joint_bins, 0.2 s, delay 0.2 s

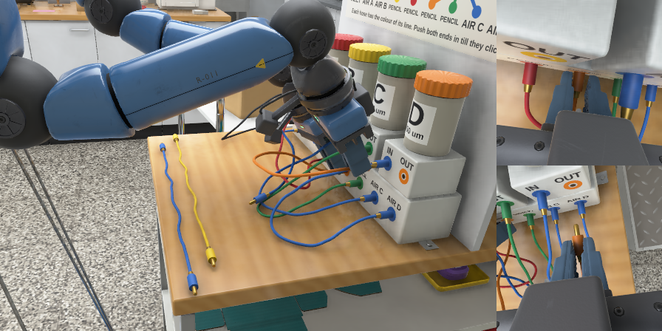R joints 4 8 102 9 -78 0, 597 -216 150, 53 12 -84, 0 -99 -14, 11. L joints -25 29 54 -4 -50 30, 667 -45 54, 52 -18 -83, 0 -98 21, 17. Torso joints 831. Base. Camera 286 -693 415, 26 85 -46, 96 -27 5

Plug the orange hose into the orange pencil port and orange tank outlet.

124 133 115 118 137 128 0 122 113 171 117 96 142 46 128 128 128 128
